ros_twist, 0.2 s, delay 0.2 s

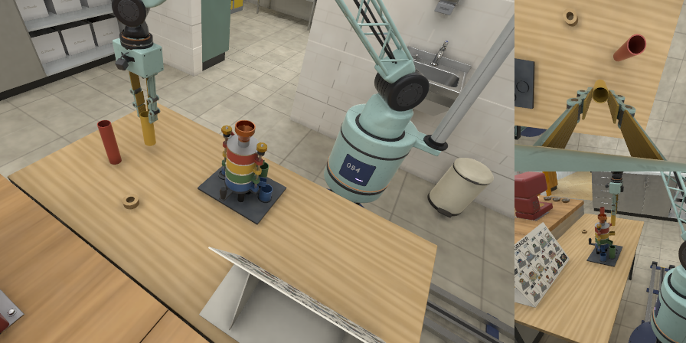R 583 -692 172, 2 -3 -100, 3 -100 3, 41. Base. Camera 1132 42 774, -64 -32 -70, -54 83 11

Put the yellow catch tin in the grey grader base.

twist: {linear: {x: -0.114, y: 0.245, z: 0.001}, angular: {x: 0.01, y: -0.04, z: 0.19}}
gripper: {position: 0.032}
cmd_vel: {linear: {x: 0.000, y: 0.000}, angular: {z: 0.00}}
